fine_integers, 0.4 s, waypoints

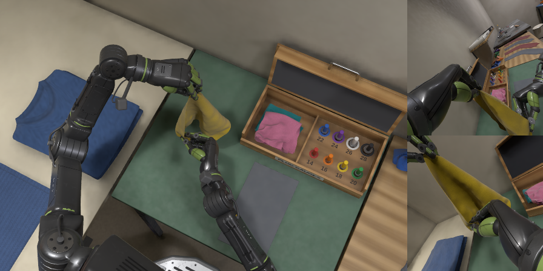R 476 151 1017, 16 96 -25, 99 -17 1, 0, tips 15 43 124, 22 51 126, 4 48 126, -13 47 121, -27 49 109. L 536 143 1199, 17 -44 -88, -35 81 -47, 0, tips 13 -42 124, 22 -49 125, 3 -50 127, -13 -46 122, -28 -49 109. Base. Camera 84 -174 2371, 29 19 -94, 45 -89 -4
47620,15108,101666,-15251,-12963,-11925,0,1456,4335,12426,2170,5060,12567,370,4784,12560,-1281,4670,12120,-2742,4898,10936,53647,14262,119874,-5883,29078,-7307,0,1267,-4194,12426,2205,-4875,12520,328,-5015,12650,-1262,-4645,12198,-2805,-4934,10946,0,0,0

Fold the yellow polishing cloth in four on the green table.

47934,13513,102175,-15680,-13586,-11567,0,1967,7860,10453,1856,2882,11470,482,3649,11879,-1278,4651,12110,-2797,4905,10890,53360,15323,119766,-7341,28840,-7297,0,1968,-7834,10384,1820,-2862,11505,500,-3707,11961,-1261,-4637,12197,-2796,-5019,10946,-1,-5,-1
